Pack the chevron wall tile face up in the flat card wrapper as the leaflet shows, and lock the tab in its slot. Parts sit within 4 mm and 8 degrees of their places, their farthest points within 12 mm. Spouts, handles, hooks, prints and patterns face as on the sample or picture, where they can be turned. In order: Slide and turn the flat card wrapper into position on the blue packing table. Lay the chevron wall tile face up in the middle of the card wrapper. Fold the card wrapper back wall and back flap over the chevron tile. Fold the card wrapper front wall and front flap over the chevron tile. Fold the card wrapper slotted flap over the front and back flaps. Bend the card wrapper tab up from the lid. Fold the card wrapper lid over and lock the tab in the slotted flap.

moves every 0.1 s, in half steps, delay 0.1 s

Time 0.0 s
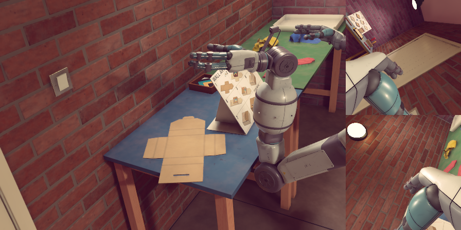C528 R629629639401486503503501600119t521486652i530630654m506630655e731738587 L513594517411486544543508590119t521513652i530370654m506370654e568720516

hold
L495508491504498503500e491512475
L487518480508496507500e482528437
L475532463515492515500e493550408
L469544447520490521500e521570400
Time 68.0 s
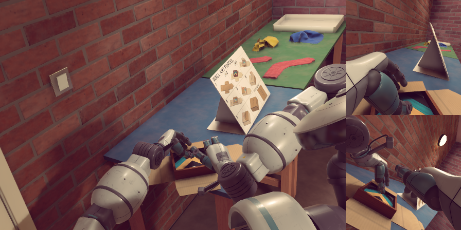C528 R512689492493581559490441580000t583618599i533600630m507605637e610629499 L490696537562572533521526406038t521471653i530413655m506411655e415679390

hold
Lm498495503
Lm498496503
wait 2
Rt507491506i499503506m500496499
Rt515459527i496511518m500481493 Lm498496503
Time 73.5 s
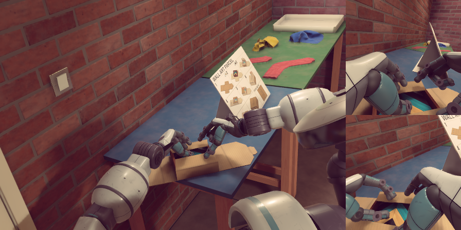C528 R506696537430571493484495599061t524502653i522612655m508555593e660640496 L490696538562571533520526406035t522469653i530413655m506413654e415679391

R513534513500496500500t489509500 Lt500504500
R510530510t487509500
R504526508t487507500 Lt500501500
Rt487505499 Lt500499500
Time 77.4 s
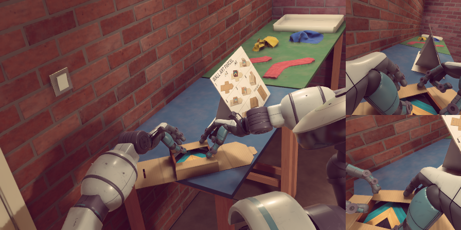C528 R509699540430570487482500598055t524505654i523607656m509554589e661639496 L484689537565574520511518402037t522471653i530413655m506413655e414673393

Rt498506500i499496500m500500496
Ri498498500m500500497 L498502503t500499500i499501500m500502500
Rt497502500i498500500m500500499 L482506501498500499500t500495500i499505500m500505500
R497520500t497498500i498504500m500500504 L458510498496502499500t500492500i500508500m500509500
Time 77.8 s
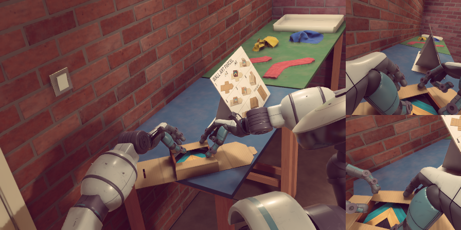C528 R509700540430570487482500598052t525508654i524606656m509554585e661639496 L484689537565574520510518402036t522471653i530414655m506414655e414673393

R496520502t497494499i498508499m500500507 L428516494494502501500t500489500i500511500m500510500
R496520505m500500507 L406518489493504499500t500490500i500506500m500506500
R496520505t496493499i497509498 L392522488491504498500t500497500i500506500m500505500
R496520505i497506499 L392522488491504498500t500497500i500504500e494492488
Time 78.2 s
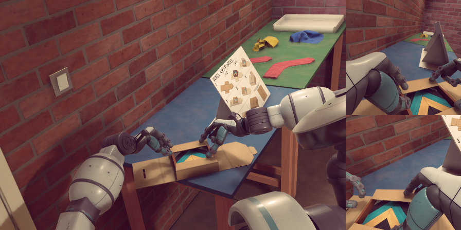C528 R508700541430570487482499598059t525504653i524612655m509554592e661639496 L468692534565574516509513401015t522459653i530424655m506424655e413673389

R497520500t494496500i496504499 L393522489491506498500t500497499i500505499m500503499
L393522489493506499500t499500500i500501500
R499520494t494498500i496500500 L396526489493504499500t500499500
R499520494t493498499i495498500 L399530489492502501500i500499500
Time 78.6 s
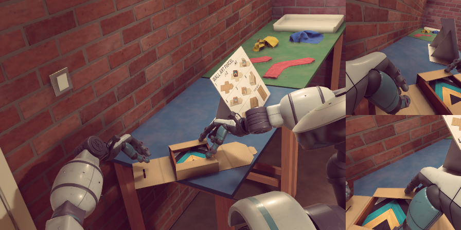C528 R508700541430570487481500598065t524501654i523618654m509554593e660639496 L445696531567574509505508400010t521458653i530428655m506427654e412673387

R499520494t496501500i498495501 L405538488t500499500e502502504
R501520496t497507500i499488501m500500498 L418550488e502506504
Rt498515501i500482501m500499496 L442562492e504514501
Rt498518501i500480501 L470568496
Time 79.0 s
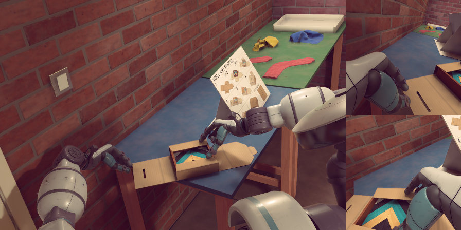C528 R508700540430570487482500598062t524502654i523615655m509554592e661639496 L427705528567574507504506400009t522457653i530427654m506427654e413674388

Rt497513500i499487500m500500496 L496566502
Rt497503500i499497500m500500496 L513556506
Rt496496500i498502500m500500496 L525534507
Rt496493500i498504500m500500496 L531510507
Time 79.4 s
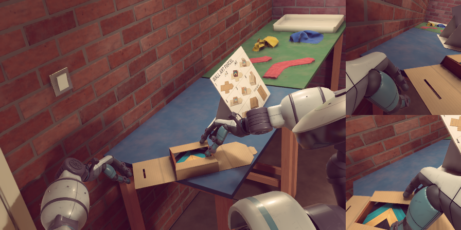C528 R509700540430570488482499598044t525514654i524604655m509554587e661640496 L427717529567574507504505400010t521457653i530427654m506427654e414679389

Rt496492499i498506499m500500496 L525484507500502500500
Rt496493499i498506499m500501498 L518466507
Rt497494499i498506499m500501501 L517448508
Rm500501503 L521438509500504500500e494472508
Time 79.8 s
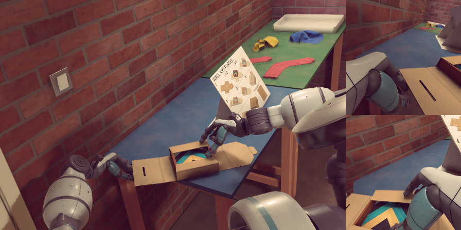C528 R508700540430570488482499598053t524508654i523609655m509554583e661640496 L430713529567574507504505400009t522457653i529428654m506427654e414679388

Rt497495500i498503500m500500504 L531432512500506500500
Rm500500504 L540430517499508502500i501498501
Rm500500504 L554432522499510502500i501497501
Ri499501500 L564434528500512500500i501497501
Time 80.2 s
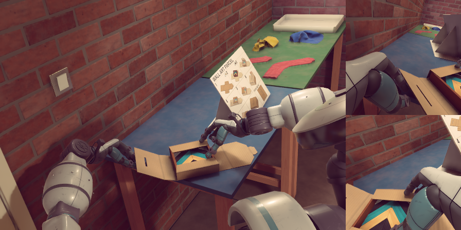C528 R508700540430570488482499598058t525505654i523612655m509554588e661640496 L438696532567574504499506400009t521457653i530428654m506427654e414673392

Rt497498499m500500502 L573444533500514500500
Ri498501500 L581456536498514499500i500498501e516488554
Rm500500501 L587472536498512499500e519492551
Rm500500501 L588484531500510500500e518498542
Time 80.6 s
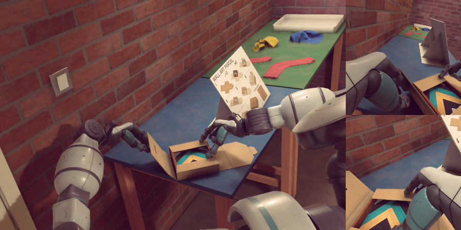C528 R508700540430570488482499598060t525504654i523613655m509554590e661640496 L453686538567574498491505401010t521457653i530427655m506427654e416671400

L582496525500508500500
Rm500500501 L576504520
L567514515
L558524513
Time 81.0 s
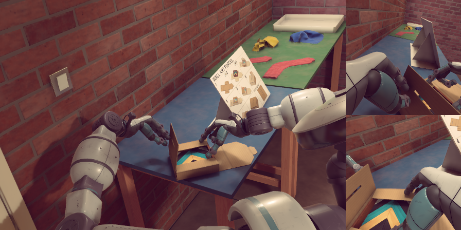C528 R508700540430570488482499598060t525504653i523614655m509554591e661640496 L469685542567574495487505401009t521457653i530427655m506427654e419671408

L548532510
L536540506i500498500
L523540503
L512540502i500500499m500499501e502510497
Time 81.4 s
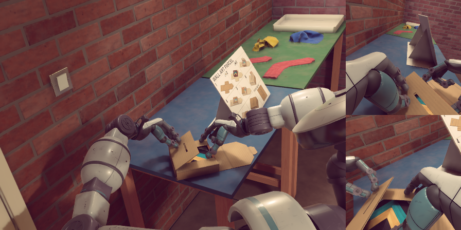C528 R508700540430570488482499598060t525504653i523614655m509554591e661640496 L479691544567574495487506401009t521457653i530426655m506429653e421675410

L503534505i500501500m500498502
L501526506
L499526504i500501500m500495503
Lm499494504
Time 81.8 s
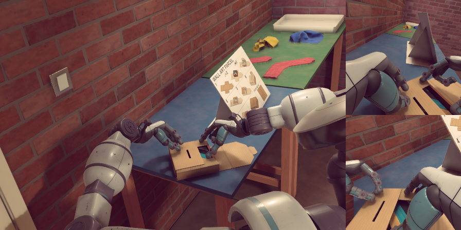C528 R508700540430570488482499598061t525504653i523615655m509554591e661640496 L480694544567574496487507401008t521457653i530427655m506431652e422676410

Lm499492505
Lm499491506
R497518500 Lm499490506
R497512500 Lm499489507
R497504498e493484502 Lm499488507
R497494485505498497500 Lm498487507
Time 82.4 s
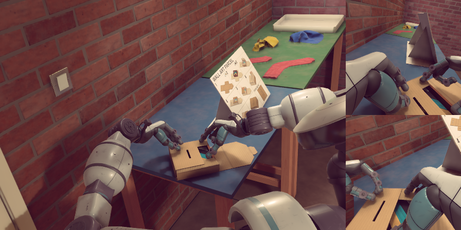C528 R508700540430570488482500598061t525503653i523616655m509554591e661640496 L480694544567574496487507401007t521457653i530427654m506432652e422676410

R496486466515494494500 Lm498486507
R494482449525492494500t498498500i500501500m500500502 Lm498485508
R492486440529490495500i500501500e508516496 Lm498484508
R487500443532490495500e500520500 Lm498483508
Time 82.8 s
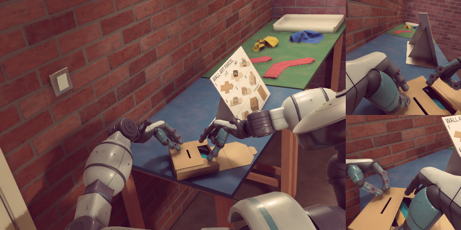C528 R508696531433574494478487597062t522502653i521614655m509554592e662639495 L480694544567574496487507401007t521457653i530427654m506431653e422677410

R480508451532490495500e490526503 Lm498482508
R473520466529490495500e481532505 Lm498481507
R470522483524492496500e475532506
R475522506514494498500e478522505 Lm498480508
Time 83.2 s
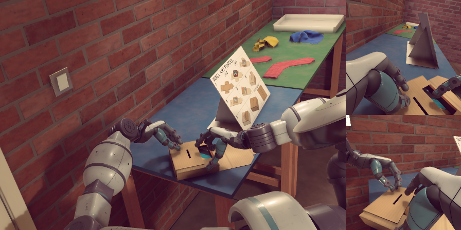C528 R504697522435576507470467589063t522501653i521614655m509554593e661644496 L480693544567574496487507401008t521457653i530427654m506431653e422676410

R482516519507498501500e486510504 Lm498479508
R490508525e490502503
R493504522500500500500e496498502 Lm498478508
Rt500502500e497500500 Lm498479508
